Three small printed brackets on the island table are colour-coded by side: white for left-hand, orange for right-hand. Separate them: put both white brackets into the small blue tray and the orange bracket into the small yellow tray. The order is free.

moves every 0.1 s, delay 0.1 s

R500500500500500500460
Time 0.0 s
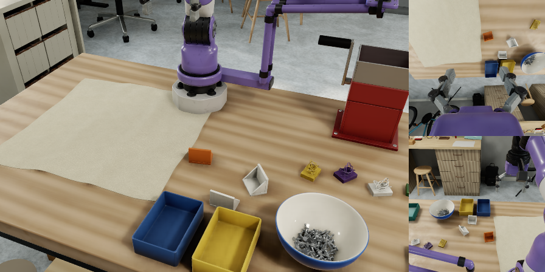C535 R484562429500600500593500463082

R501504499500498500460
R503510498500495500460
R505518497500489500500
R507527495500482500460
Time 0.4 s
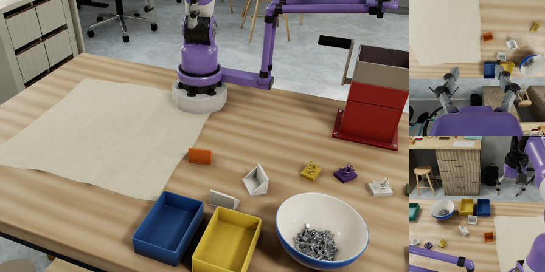C535 R486567429500600500596500471047

R509531494500477500479
R509531494500473500500
R509531495500471500500
R508530495500470500500
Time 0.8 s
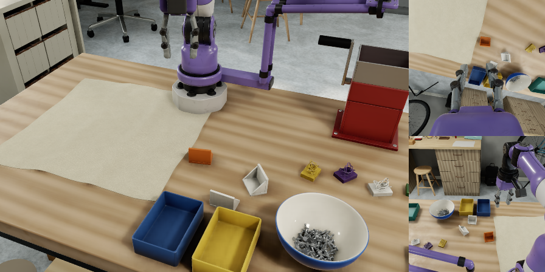C535 R489579426500600500600500504029

R508529495500470500500
R508528495499469500500
R507529495499469500500
R507529495500469500500
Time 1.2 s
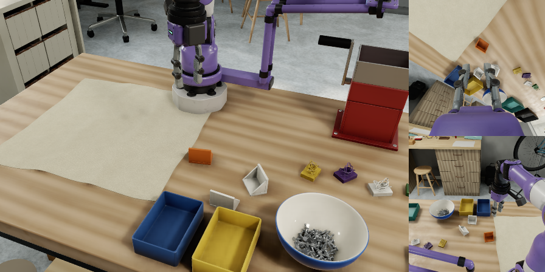C535 R492592424500600500587500549027

R507529496500469500500
R506529496500470500500
R506531496500471500500
R506532496500471500500
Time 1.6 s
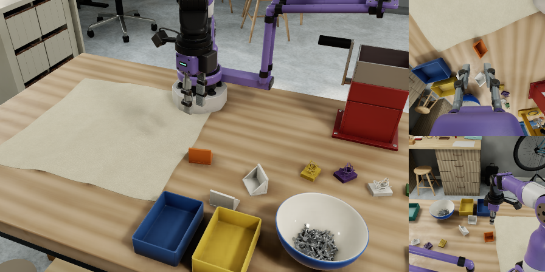C535 R496607422500600501552500586027

R505531496500474500500
R504530497499479499500
R503524498499485499500
R502516499500491500500
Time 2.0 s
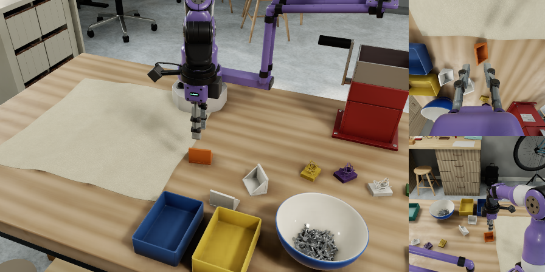C535 R498620421500600500521500598027

R501508500500496500500
hold
hold
hold
R500501500
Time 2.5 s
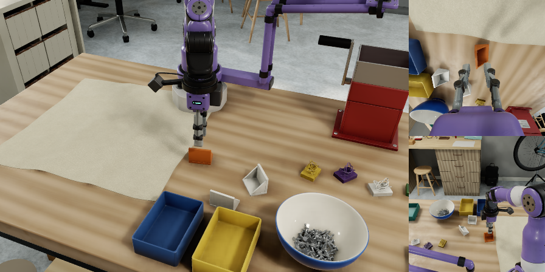C535 R498622421500600500518500598028

R500506500
R499512500
R499518500
R499520500499500501500
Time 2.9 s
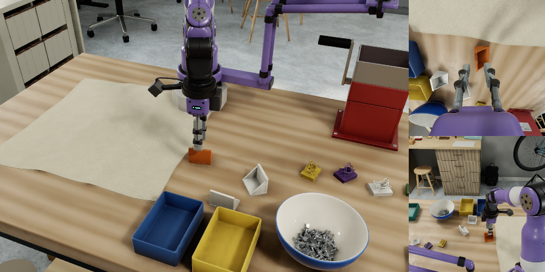C535 R498626421500600500518500598027

R499516500
R500510500500500500500
R500505500
hold
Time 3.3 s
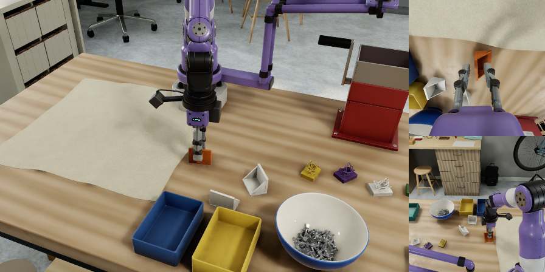C535 R497632421500600500518500598027

hold
hold
R500500500500500500472
hold
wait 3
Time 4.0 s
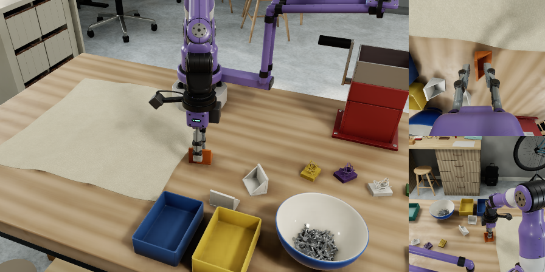C535 R497633421500600500518500598027

hold
hold
hold
R500495500
R500488500
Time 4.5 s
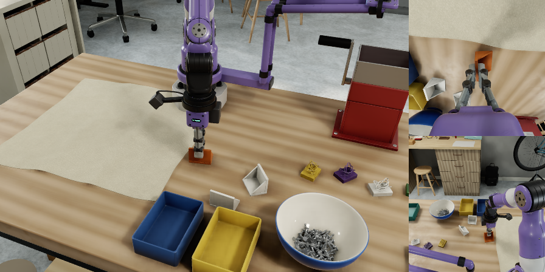C535 R497632421500600500518500598004

R501477498
R502464493499501500500
R504464482497503500500
R508475467496504500500
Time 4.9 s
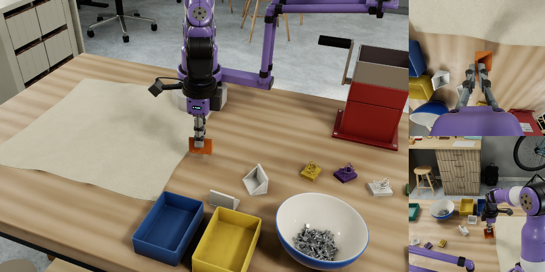C535 R498620418500600498519502598004

R512486456496505499500
R513495451495505499500
R513500449494505499500
R513502449493506498500
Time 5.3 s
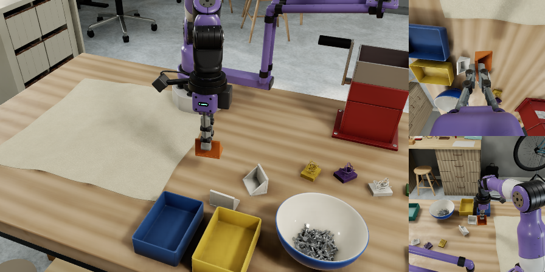C535 R502615402500600493525506597004

R513502449493506498500
R514501449494505498500
R513501452495504498500
R511502456495504498500
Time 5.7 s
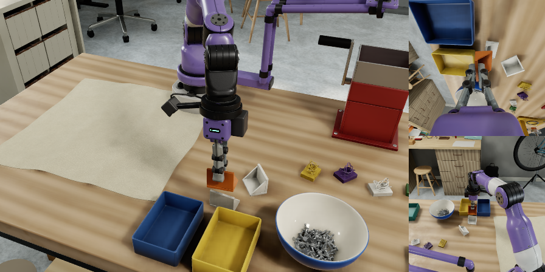C535 R507615380501599486533513593004

R509502465496503499500
R506502477
R503502488498501499500
R502502495
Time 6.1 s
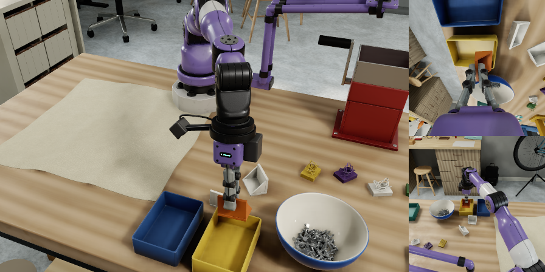C535 R511616365502598481537517591004

hold
hold
hold
R499505500501500500500
R499512500
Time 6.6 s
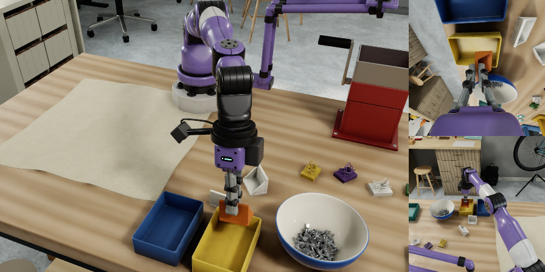C535 R511616364503598480538518591004

R499518500502499501500
R499522500503499501500
R499522500503499501500
R499519500503500500500
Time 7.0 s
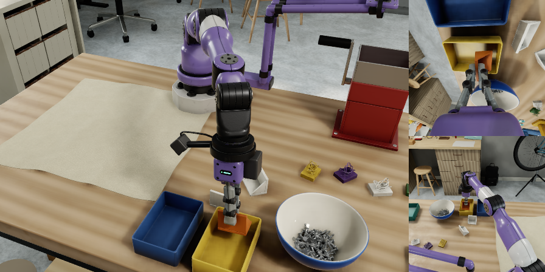C535 R511624364502599483537515592004

R500513500502500500500
R500508500
R500504500
hold
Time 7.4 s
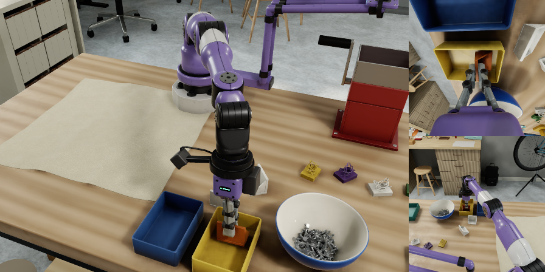C535 R511630364502599486537512592004

hold
R500500500500500500522
hold
hold
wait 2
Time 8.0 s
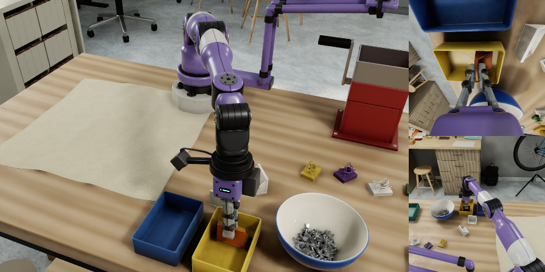C535 R511630364502599486537512592013

hold
R500498500
R500493500499500500500
R500486501
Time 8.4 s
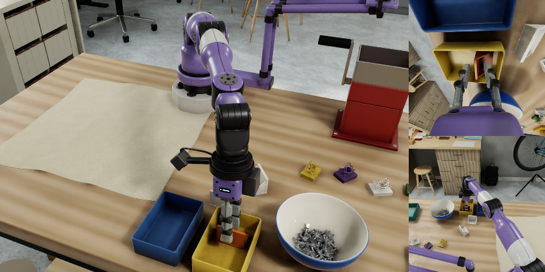C535 R511630364502599486537512592028

R499477508501501500500
R497471517504502500500
R495480530507503501500
R493494539509504501500
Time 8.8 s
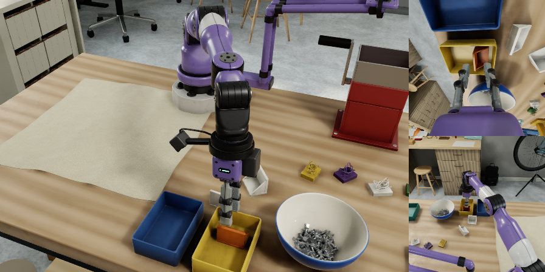C535 R510621368501599487538511592028

R493503539508504501500
R494506534506503500500
R496507523505502500500
R498508512
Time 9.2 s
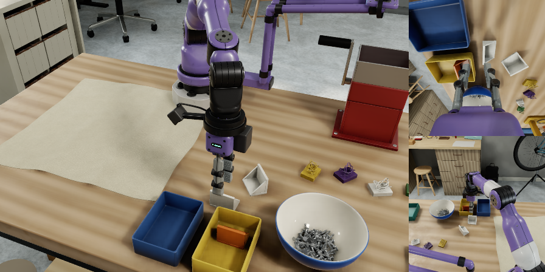C535 R508620383500600497543502590028

R499506505
R500502502
hold
hold
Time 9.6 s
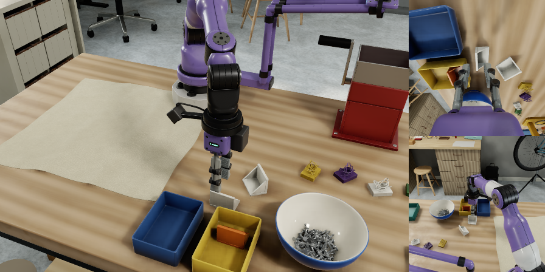C535 R507622387500600500544500590028

R499506500
R499513500
R499518501500501500500
R499521501
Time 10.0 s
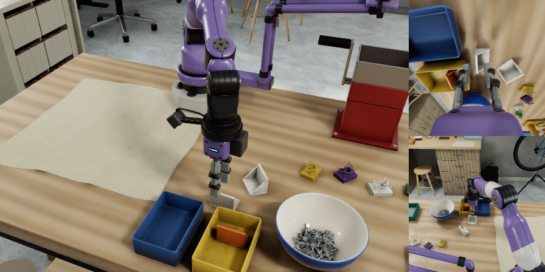C535 R507626387500600500544500590028

R499517500
R500510500
R500504500
hold
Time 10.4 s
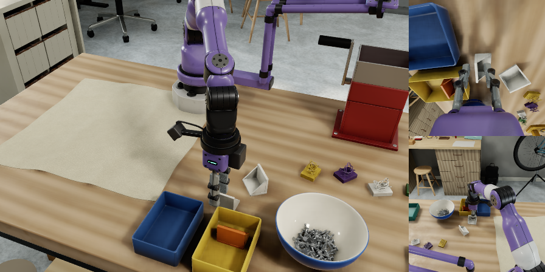C535 R507632387500600500544500590028

hold
hold
R500500500500500500472
hold
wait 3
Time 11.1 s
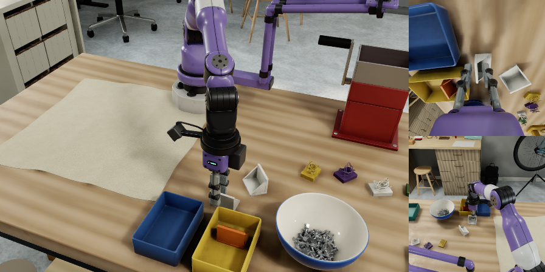C535 R507632387500600500544500590004

hold
R500496500
R500488500
R498476498
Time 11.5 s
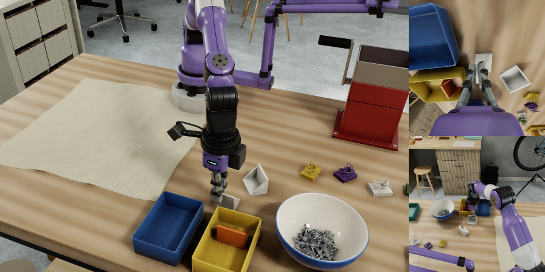C535 R507632387500600500544500590004

R493463496500499501500
R482463490501498501500
R468476482501497500500
R460490478500496500500
